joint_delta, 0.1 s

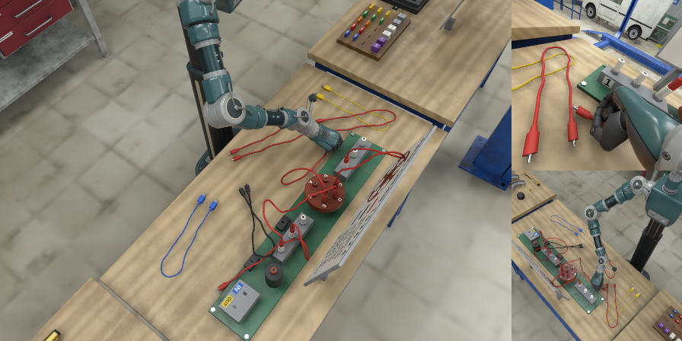R joints 40 37 -94 81 -7 -28 106, 491 -60 799, 2 31 -95, 99 9 5, 0, tips 18 41 104, 19 52 107, 6 44 69, -10 41 61, -21 40 55. Torso joints 891. Base. Camera 781 -1017 2181, -30 44 -85, 87 49 -5

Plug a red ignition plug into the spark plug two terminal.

R496519501510515515505500t500504499i501494497m500500499r500500500l500500500 B500500500
